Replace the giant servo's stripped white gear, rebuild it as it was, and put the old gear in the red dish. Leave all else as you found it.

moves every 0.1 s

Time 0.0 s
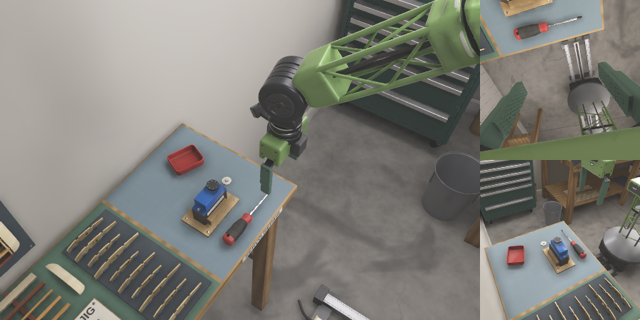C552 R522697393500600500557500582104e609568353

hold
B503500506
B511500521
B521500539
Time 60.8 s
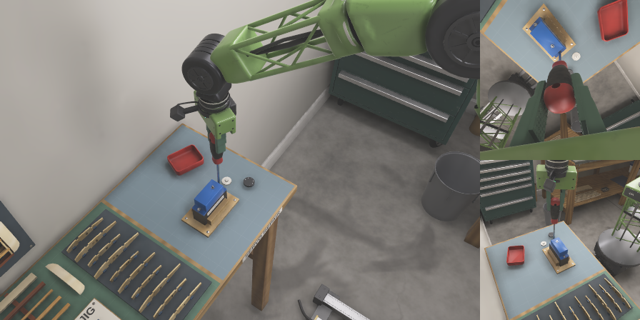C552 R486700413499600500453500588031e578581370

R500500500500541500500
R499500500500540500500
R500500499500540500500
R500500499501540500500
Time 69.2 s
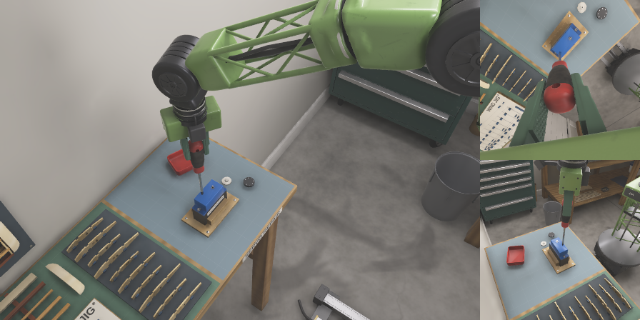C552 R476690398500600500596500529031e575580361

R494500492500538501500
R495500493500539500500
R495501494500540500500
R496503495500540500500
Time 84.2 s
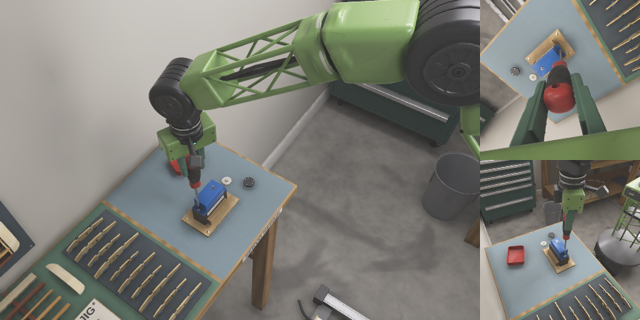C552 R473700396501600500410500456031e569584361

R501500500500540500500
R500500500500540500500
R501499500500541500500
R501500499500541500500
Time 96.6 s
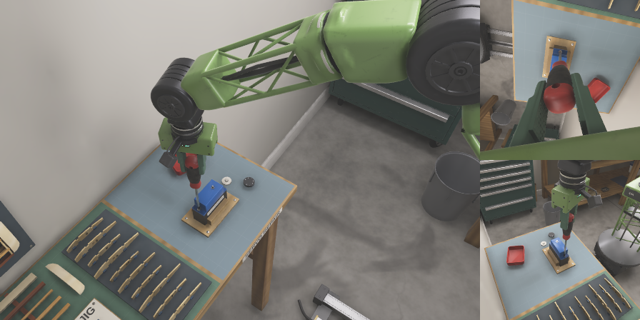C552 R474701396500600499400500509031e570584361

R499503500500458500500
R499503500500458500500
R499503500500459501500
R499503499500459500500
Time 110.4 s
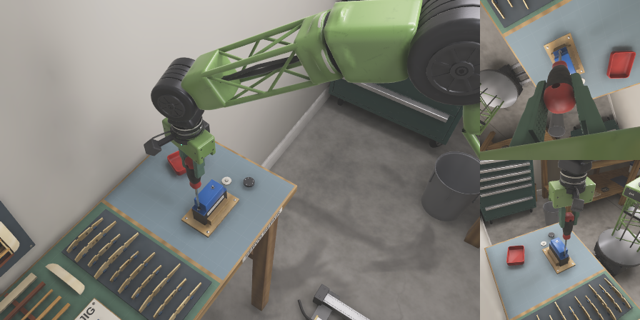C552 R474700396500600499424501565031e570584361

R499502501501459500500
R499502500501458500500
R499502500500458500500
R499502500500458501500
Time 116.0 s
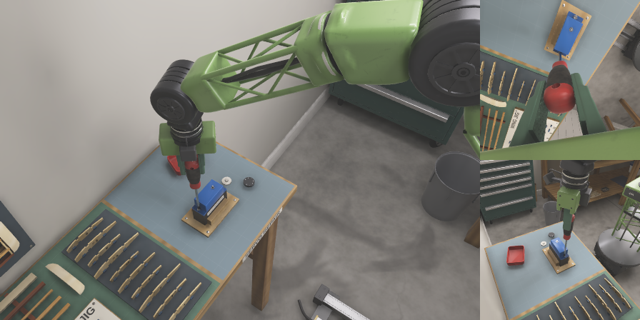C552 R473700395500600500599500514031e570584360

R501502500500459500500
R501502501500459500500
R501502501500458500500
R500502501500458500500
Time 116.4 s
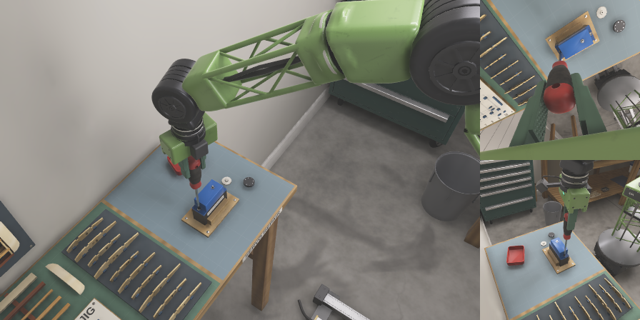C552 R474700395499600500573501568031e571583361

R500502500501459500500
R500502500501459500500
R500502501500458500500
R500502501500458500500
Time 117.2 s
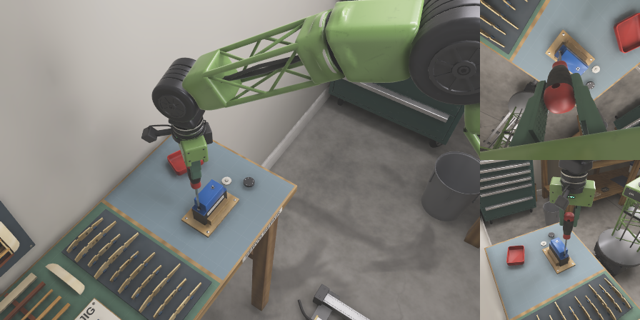C552 R474700396499600499460500592031e570583361

R499502501500459500500
R499502501500459500500
R499502501501459500500
R499502500501458501500
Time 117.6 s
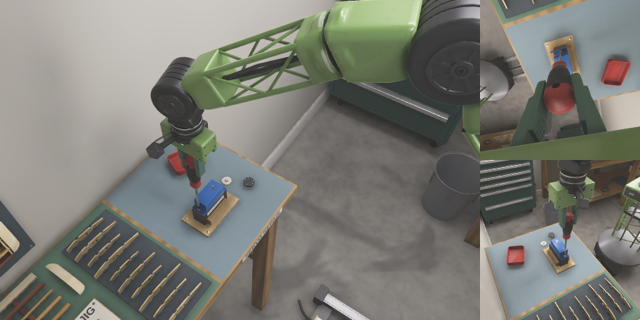C552 R474700396500600499415501553031e570584361

R499502500500458501500
R499502500500459500500
R499502500500459500500
R499502500500458500500
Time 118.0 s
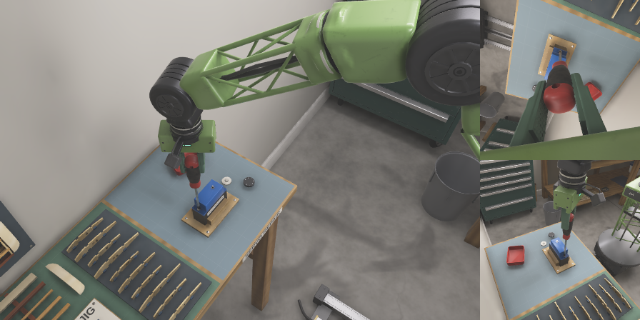C552 R473700396500600499400500494031e570584361

R499502500500460501500
R499502500500473501500
R500502500500488500500
hold
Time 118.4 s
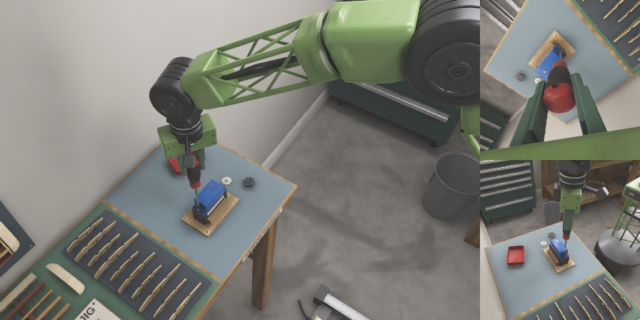C552 R473700396500600499407500463031e570584361

hold
R500495499500501500500
R500487499501502500500
R500477498501505501500
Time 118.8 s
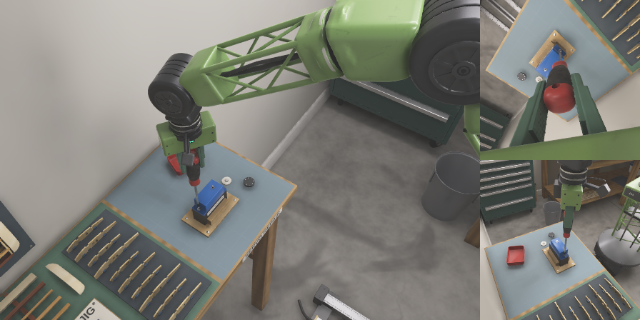C552 R473697396500600500406500465031e571583361

R501472498501508501500
R507478498503509501500
R515487498506510501500
R526496497511513502500
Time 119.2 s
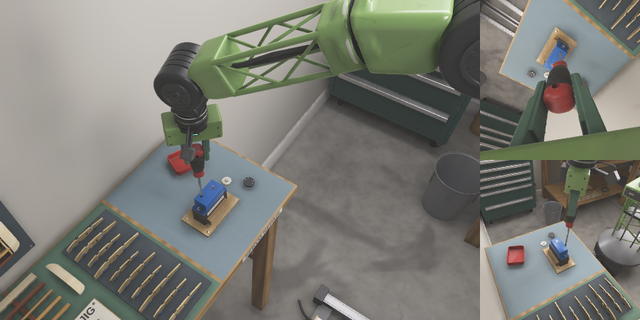C552 R478689395499600507402500479031e576578357

R535502497516516503500
R537505496518517502500
R533507496518517500500
R530509498518518499500
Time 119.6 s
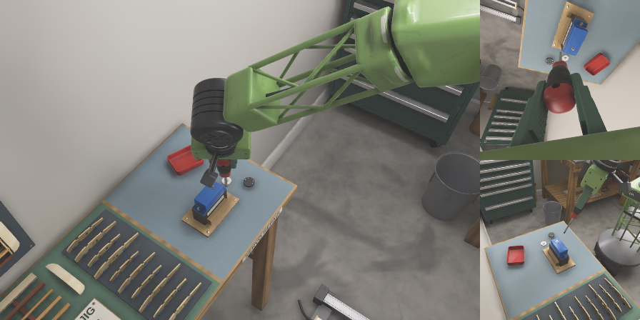C552 R493691394501595532400500505031e586570348

R529511499518518497500
R527512500518519496500
R523516503519519495500
R520519504519519494500
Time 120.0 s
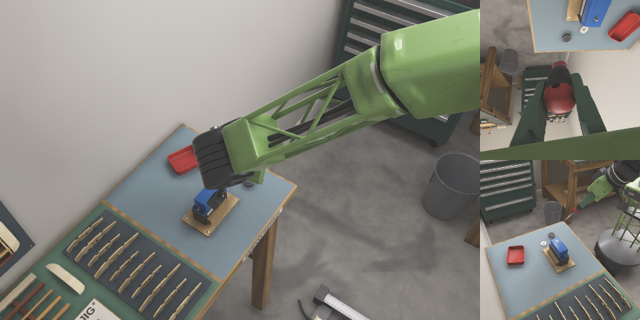C552 R504697394518582554405500533031e582571342

R513528505517517493500
R506537503515515492500
R498545501513513493500
R492548499510510494500
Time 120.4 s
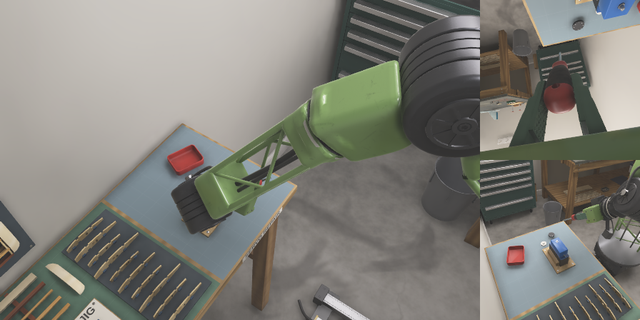C552 R506714395539567564415500552031e563586342

R491546498508508495500
R491543498507506495500
R494533499505504497500
R497522499502502499500
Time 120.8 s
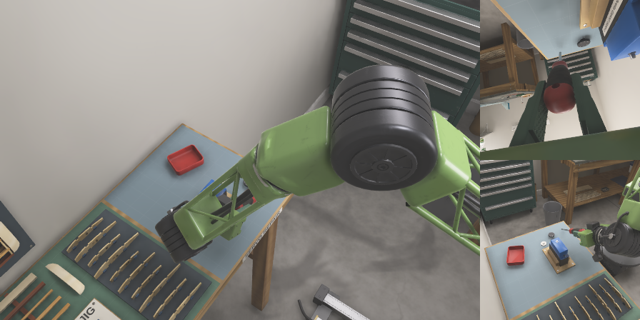C552 R502730395548558566419500559031e546603342

R498515497
R496514495500500500500
R495514494
R496515494
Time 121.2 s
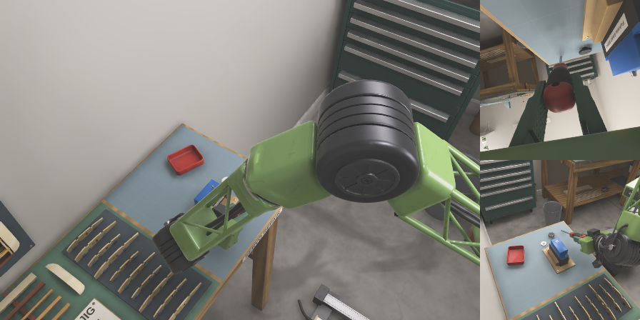C552 R501736393548556567419499559031e541609341

R497514495
R497515495
R497516495
R497516496
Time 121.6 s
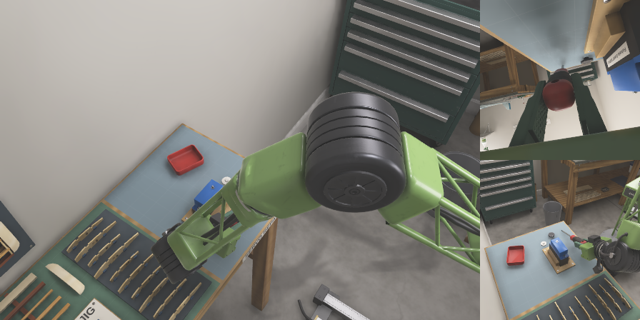C552 R499741391548556567419499559031e538613340

R498513497
R498511498
R499512498
R499514498
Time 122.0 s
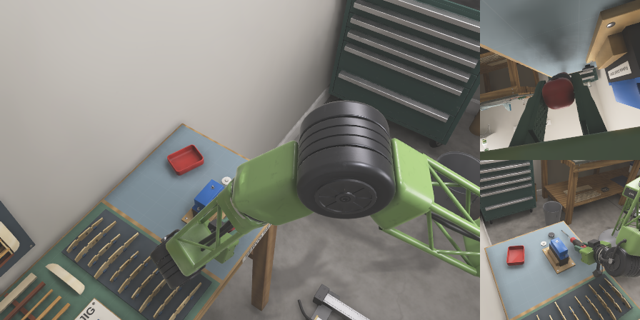C552 R498745390548556567419499559031e535616339

R499514498
R498515498
R499515498
R499514498498501501519
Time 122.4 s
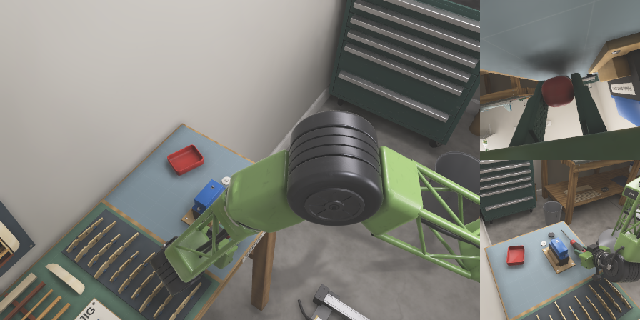C552 R498752389549556567419500559031e533620339

R500509499
hold
hold
hold
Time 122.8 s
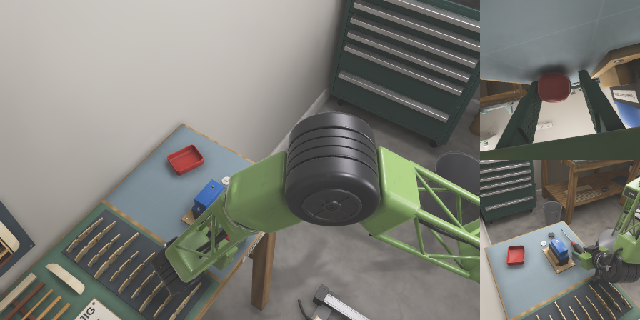C552 R498753388549558566420500560050e532621339

hold
R500500500
hold
hold
R500492500
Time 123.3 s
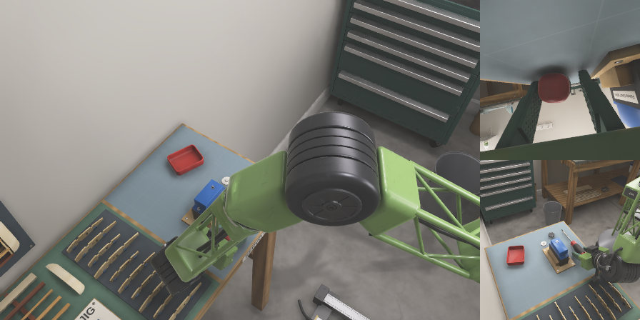C552 R498753388549558566420500560050e532621339

R500482500
R498470501
R494463504500499500467
R486459508
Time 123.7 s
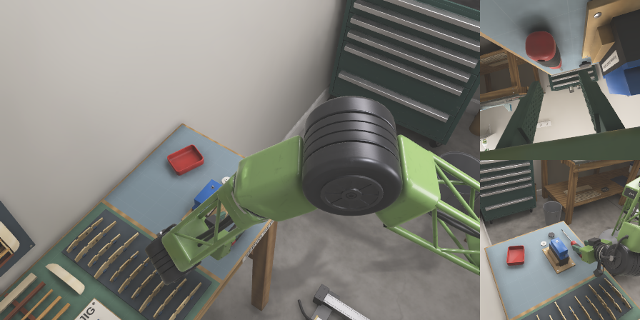C552 R496739390548558566419500559046e537614339

R479461512
R477469513498499501500
R479477510495499503500
R482488506489499508500
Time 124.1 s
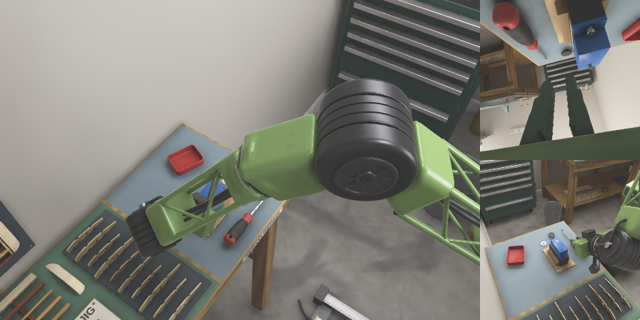C552 R486727394545563563419500558017e541609342

R483498503483499512500
R484504502478500516500
R481508499474500519500
R480507499473500520500
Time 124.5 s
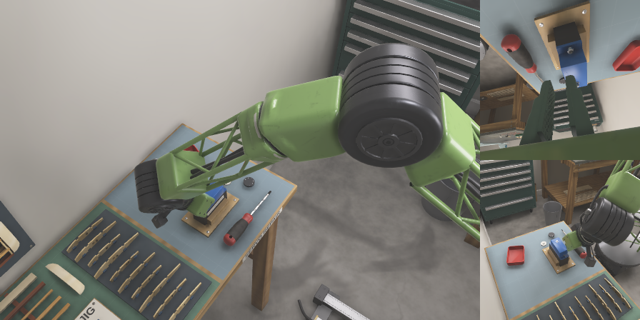C552 R479729394526589536418500558017e549601350

R480505498474499519500
R483508498479499515500
R489512500485500511500
R495522501491500506500
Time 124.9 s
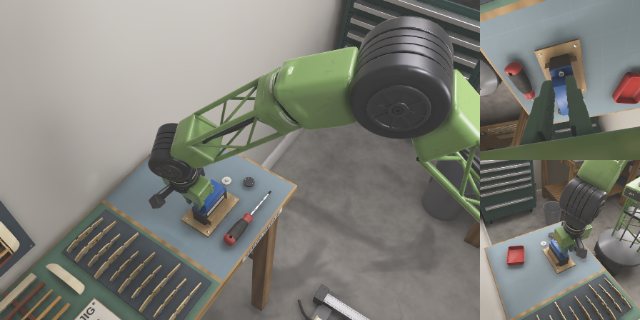C552 R472733394508599511418500557017e554598360

R499528502496500503500
R501526501
R501518501499500501483
R500509500
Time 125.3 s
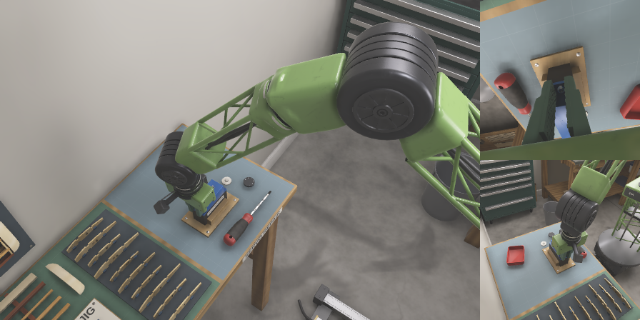C552 R473743395506599508418500557009e551602363

R500504500500500500500
hold
hold
hold
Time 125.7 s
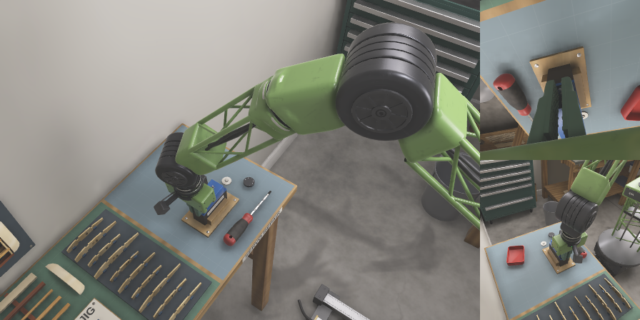C552 R473743395506599509418500557007e551603363

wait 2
R500496500
R500490500
R499479499
R497472499
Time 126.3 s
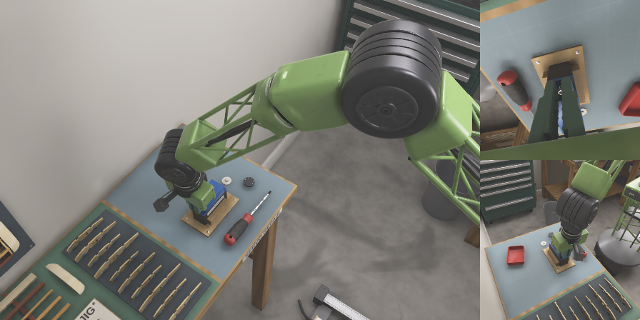C552 R472738394506599508418500557007e553600362

R491474501
R484482505
R476494509
R472505512
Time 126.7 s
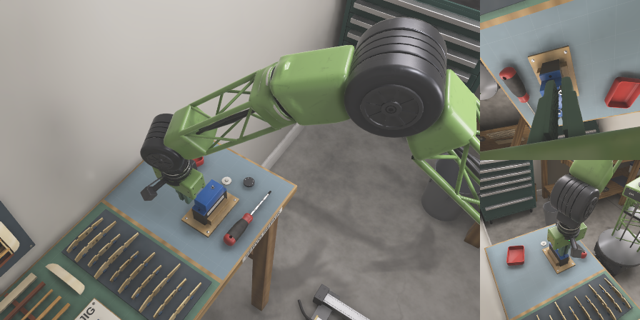C552 R466730396506599508418500557007e552601362

R471520511
R474533509
R478540507
R483541506
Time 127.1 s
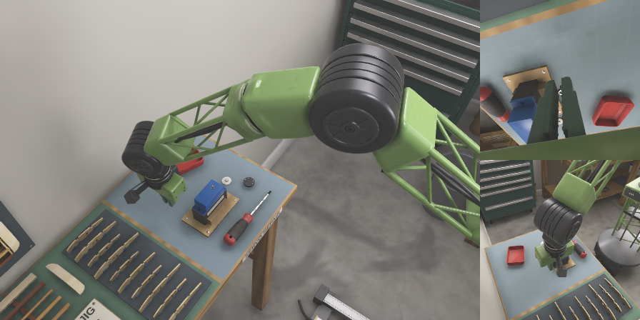C552 R455742401506599508418500557007e542615366

R490537503
R497530501
R500520500
R500511500500500500510
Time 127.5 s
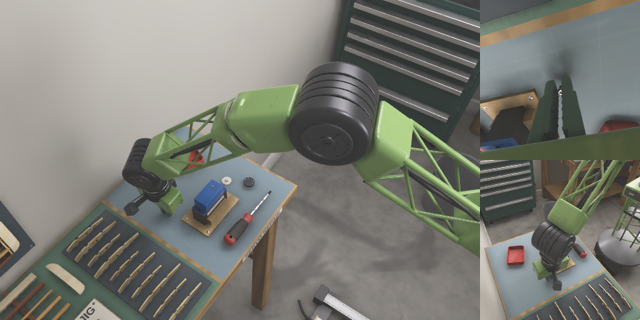C552 R452756401506599508418500557007e537624367

hold
hold
hold
R501500500
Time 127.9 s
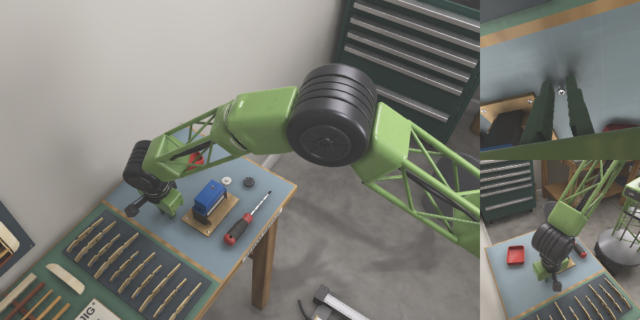C552 R452757401506599508418500557018e536624368

hold
hold
hold
R500491500
R501481501
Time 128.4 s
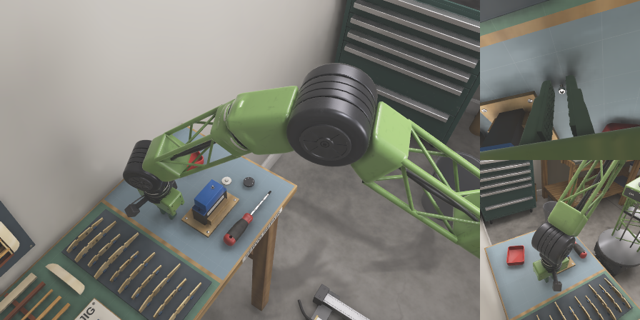C552 R452756401506599508418500557018e537623367

R507469503
R515462506
R525459510
R531462513
